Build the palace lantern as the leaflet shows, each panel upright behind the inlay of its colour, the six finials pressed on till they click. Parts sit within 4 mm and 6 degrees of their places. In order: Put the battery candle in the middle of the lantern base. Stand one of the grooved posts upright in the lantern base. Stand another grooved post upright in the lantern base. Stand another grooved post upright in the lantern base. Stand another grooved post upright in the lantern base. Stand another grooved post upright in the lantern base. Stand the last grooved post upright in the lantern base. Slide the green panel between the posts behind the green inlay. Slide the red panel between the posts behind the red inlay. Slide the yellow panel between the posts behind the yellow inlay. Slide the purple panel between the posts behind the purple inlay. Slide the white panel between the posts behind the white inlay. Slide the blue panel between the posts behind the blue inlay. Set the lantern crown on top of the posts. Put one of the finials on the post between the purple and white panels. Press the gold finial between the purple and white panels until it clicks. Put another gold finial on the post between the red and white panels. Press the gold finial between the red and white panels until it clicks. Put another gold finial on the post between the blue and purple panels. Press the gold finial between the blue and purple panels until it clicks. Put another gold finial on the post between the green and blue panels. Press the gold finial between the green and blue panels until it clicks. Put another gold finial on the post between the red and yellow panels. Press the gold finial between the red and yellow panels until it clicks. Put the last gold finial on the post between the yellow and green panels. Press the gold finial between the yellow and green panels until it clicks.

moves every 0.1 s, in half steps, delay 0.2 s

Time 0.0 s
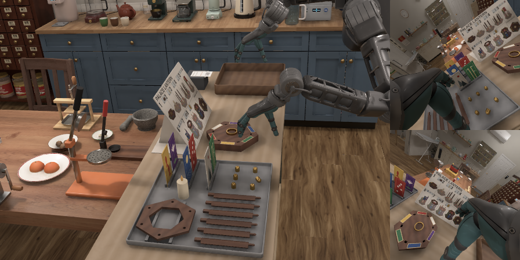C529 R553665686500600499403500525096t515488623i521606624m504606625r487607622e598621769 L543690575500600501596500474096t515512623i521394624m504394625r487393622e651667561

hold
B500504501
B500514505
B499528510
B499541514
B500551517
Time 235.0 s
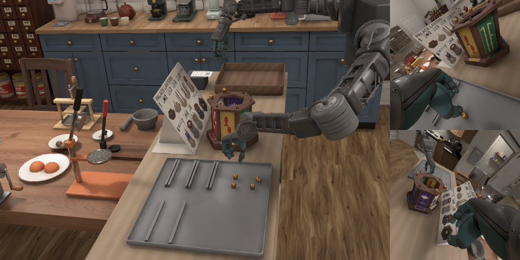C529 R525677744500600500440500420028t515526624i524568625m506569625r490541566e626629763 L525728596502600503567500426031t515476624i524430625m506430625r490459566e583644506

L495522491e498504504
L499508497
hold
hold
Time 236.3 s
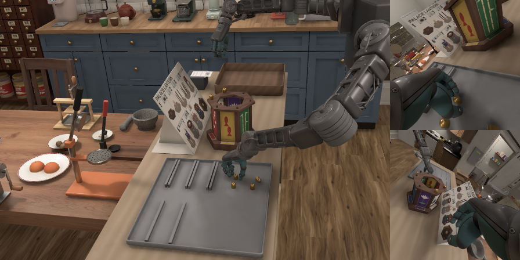C529 R525677744500600500440500420028t515526624i524568625m506569625r490541566e626629763 L524746591501600500570500429031t515476624i524430625m506430625r490459566e584651509

Lt500496500i500505500m500505500
Lt500496500i500505500m500505500
L500502500t500496500i500505500m500505500
Lt500496500i500505500m500505500
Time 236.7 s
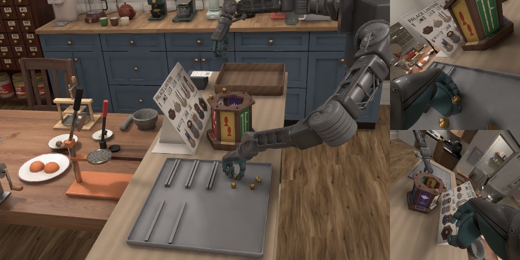C529 R525677744500600500440500420028t515526624i524568625m506569625r490541566e626629763 L524746591501600500570500429019t515471624i524436625m506437625r490459566e584651509

Lt500501500i500505500m500506500
Lt500497499i500501499m500501499
Lt501491498i499502499m500502498r500500499
Lt501485495i499503498m500503497r500500497
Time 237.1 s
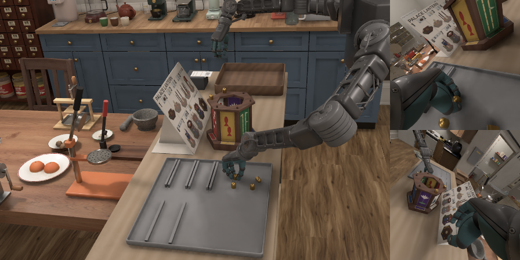C529 R525677744500600500440500420028t515526624i524568625m506569625r490541566e626629763 L524746591501600500570500429012t515469625i524441626m506442626r490459566e584651509

Lt501487496i499505498m500505497
Lt501488496i499507497m500507497r500500497
Li499508498r500500497
Lt501489497
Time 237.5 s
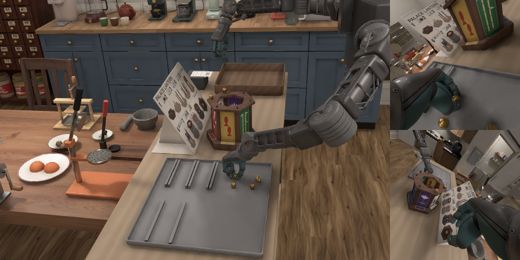C529 R525677744500600500440500420028t515526624i524568625m506569625r490541566e626629763 L524746591501600500570500429009t515465624i524440625m506441625r490459563e584651509

Lr500499497
hold
L500494500
L502466505i498505498m499506498r500499497
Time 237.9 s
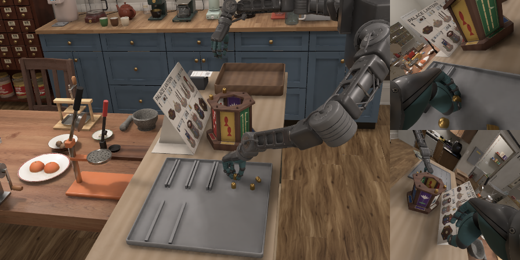C529 R525677744500600500440500420028t515526624i524568625m506569625r490541566e626629763 L524746591501600500570500429009t515466624i524442625m507442625r490459560e584651509

L502434510
L505414522
L508404535
L514402551e487472499
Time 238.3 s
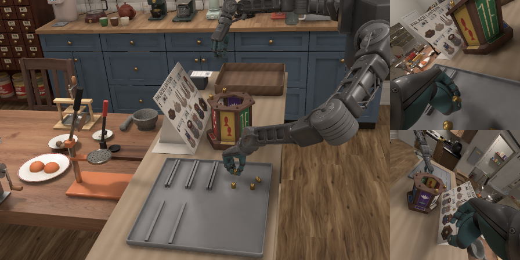C529 R525677744500600500440500420028t515526624i524568625m506569625r490541566e626629763 L525739592501600500570500429009t515466624i524441625m506442625r490458556e584648507

L517404559e479474508
L517408568e472480518
L518414575
L521422583
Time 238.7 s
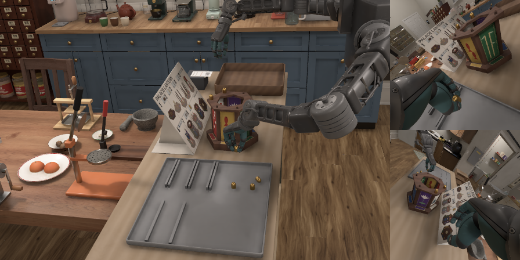C529 R525677744500600500440500420028t515526624i524568625m506569625r490541566e626629763 L527718602501600500570500429009t515466624i523441625m506442625r490458556e582642506

L523430588
L524438595
L524446600e447496575
L523454601e450496585
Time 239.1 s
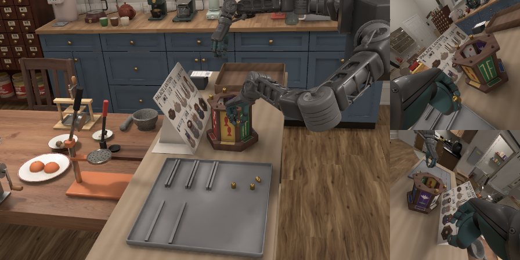C529 R525677744500600500440500420028t515526624i524568625m506569625r490541566e626629763 L532701619501600500570499429009t515466624i523441625m506442625r490458556e574641515

L524460604e453496591
L525468607
L524476608
L524484608
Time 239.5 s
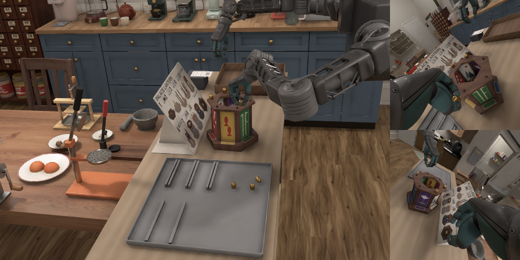C529 R525677744500600500440500420028t515526624i524568625m506569625r490541566e626629763 L536691638501600500570499429009t515466624i523441625m506442625r490458556e563640532

L522492609
L517502605e490500606
L513512599e498500598
L508524577
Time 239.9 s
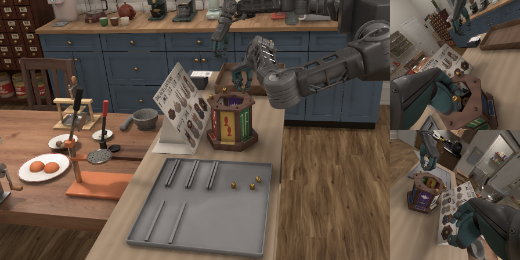C529 R525677744500600500440500420028t515526624i524568625m506569625r490541566e626629763 L542687665501600499570499429009t515466624i523441625m506442625r490458556e557642556

L504534553502498501500
L500530524
L499520506
L498510499
